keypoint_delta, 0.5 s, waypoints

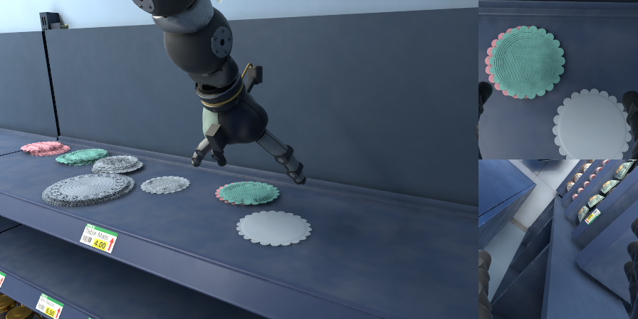R 153 26 89, 0 100 0, -26 0 97, 126, tips 0 -75 145, 23 74 147, 0 74 147, -23 74 147. L 25 179 550, 31 81 50, 84 3 -55, 124, tips 0 71 145, 23 -103 129, 0 -70 146, -23 -103 129. Camera 1406, 0 29 96, 100 1 0

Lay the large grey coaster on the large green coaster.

R500500499501501501501500501 L502500465486509418565515487t500500500i500501501m500500500r500500500
